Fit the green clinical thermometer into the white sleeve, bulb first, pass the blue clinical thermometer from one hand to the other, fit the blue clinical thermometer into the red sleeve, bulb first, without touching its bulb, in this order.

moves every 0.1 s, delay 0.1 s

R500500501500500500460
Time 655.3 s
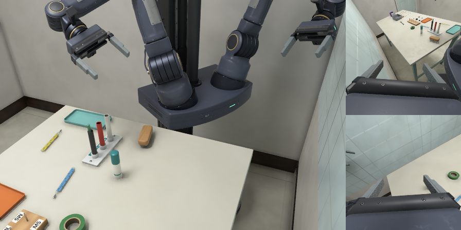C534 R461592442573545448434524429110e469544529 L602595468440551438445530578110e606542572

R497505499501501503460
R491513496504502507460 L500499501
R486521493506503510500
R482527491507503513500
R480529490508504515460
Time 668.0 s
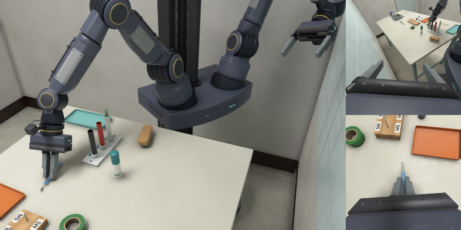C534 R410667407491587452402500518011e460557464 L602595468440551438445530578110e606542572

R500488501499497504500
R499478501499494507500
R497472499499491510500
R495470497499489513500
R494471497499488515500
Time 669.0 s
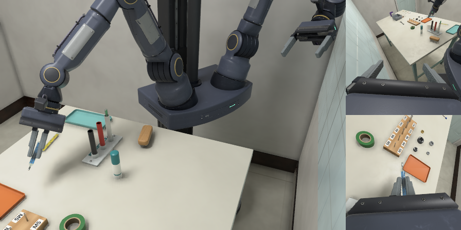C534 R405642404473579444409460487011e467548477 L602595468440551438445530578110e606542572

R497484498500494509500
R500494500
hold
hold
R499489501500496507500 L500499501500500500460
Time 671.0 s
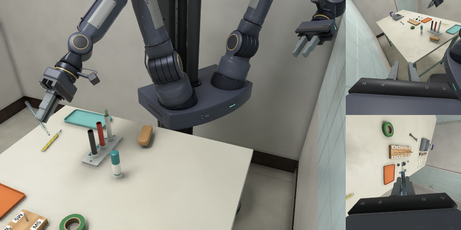C534 R417615408465557426498420440011e473540508 L602595468440551438445530578024e606542572

R516496508502484510500
R515497508501484509500 L498500500
R515497508500484509500e485510526 L486499498501500500500
R515498508499484510500e484512527 L472498494
R513499508498484509500e482514526 L461497491502501501500
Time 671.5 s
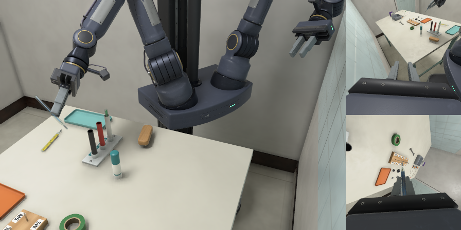C534 R425613412478553418531424443011e466544522 L598595467440552439445529578024e606542572

R514500507498484509500e480517526 L453497490503502501500
R515500506498484510500 L450497489
R515500507497484510500 L449497489502501500500
R515501507496485510500 L451497489503501501500
R515500506496485510500 L451497488503501501500
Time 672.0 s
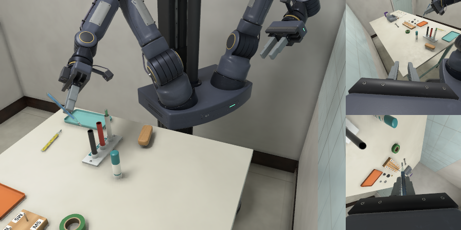C534 R433613416495546411560430460011e455554536 L572593461438554443447525581024e605542570

R515500506496485510500 L451497488502501501500
R515499506495485511500 L450497489502502501500
R516499507494485511500 L450496489502502501500
R517499507494486512500 L450496488502501501500
R517499507495486512500 L451497489502501500500
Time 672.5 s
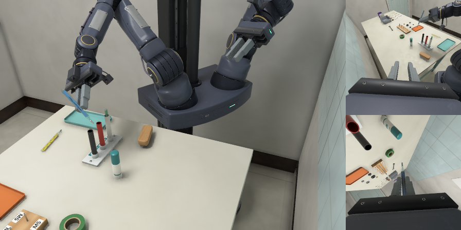C534 R442613419512538408581443486011e445567547 L544592454436556447449520584024e603541559

R517498508495486512500 L451497489502501500500
R516498509495487512500 L452497489502501501500
R517498509496487513500 L451497489503501501500
R518498509496487513500 L452496488503501501500
R518499509496487513500 L451496488502501501500
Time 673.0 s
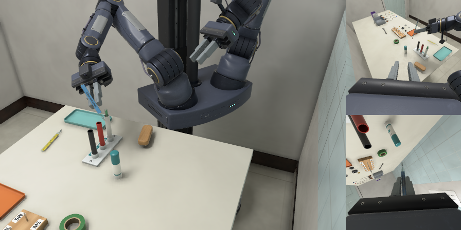C534 R450613423526535410592464513011e441577553 L517590447435558452451515586024e593540544

R517499510497487514500 L451497489502502501500
R517498510497488514500 L452497489502502501500
R518498510497488514500 L451497489502501501500
R518499510498488513500 L452496489502501501500
R516499510499488512500 L454496489502501501500
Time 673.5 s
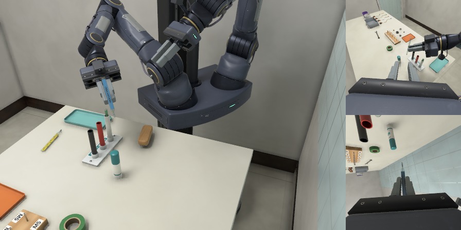C534 R460613429537538415593490536011e440582556 L489589440433560457453510588024e575544530

R515499509498489512500 L456497490502501501500
R511499506498492509500 L467497493
R509499504499495506500 L478498495501500501500
R506499503500497503500 L488498497
R503499502500498502500 L495499499
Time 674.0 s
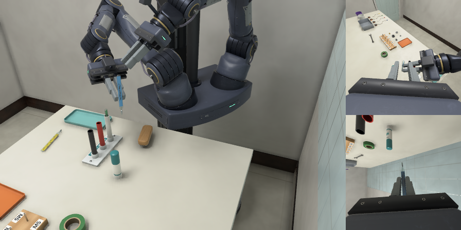C534 R466612432543543421586506550011e440583557 L470588436431561459454507588024e559550522

R501499501
hold
L501499501
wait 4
R502500500 L502499501
hold
hold
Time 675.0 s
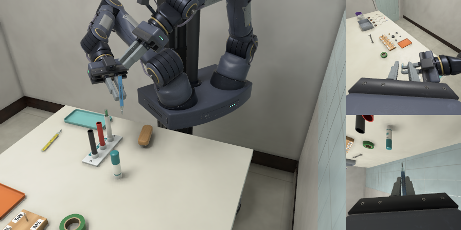C534 R466612432544543421586507551011e440583557 L469588435431560459454507588024e558551521

hold
L497508498500501500500
L493516496
L493517495
L494514496
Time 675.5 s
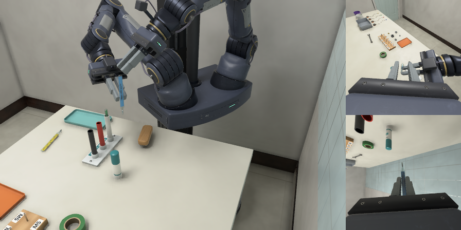C534 R466613432544543421586507551011e440583557 L467592434431560460455507589024e557552520

L495512496
L496511497
L498506499
hold
hold
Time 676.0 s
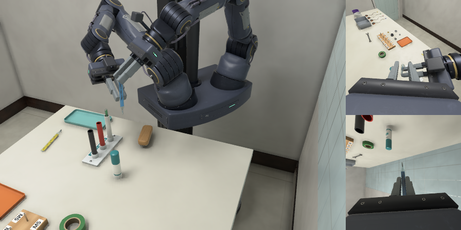C534 R466613432544543421586507551011e440583557 L465598432431560460455507589024e555555517

L501499500499500500484
hold
hold
hold
L501500500500500500497
hold
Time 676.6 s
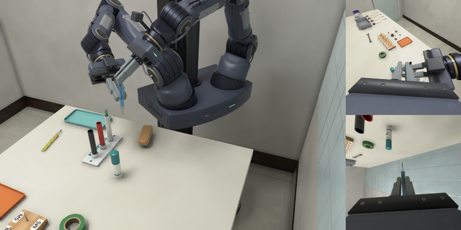C534 R466613432544543421586507551011e440583557 L465598432431560459455508589008e555555517

hold
hold
R501499501500500500523
hold
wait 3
L501499501
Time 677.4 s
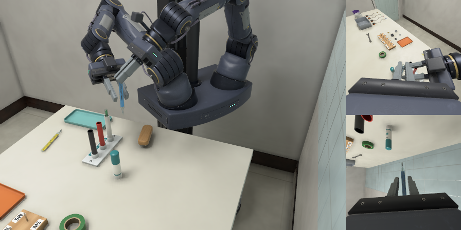C534 R466613432544543421586507551031e440583556 L465598432431560460455508589008e554555517

hold
hold
R497498507
R490495518e512507517
R479494526501500501500e515510522 L495501503501502500500
R469495528503500501500 L485504506502504499500
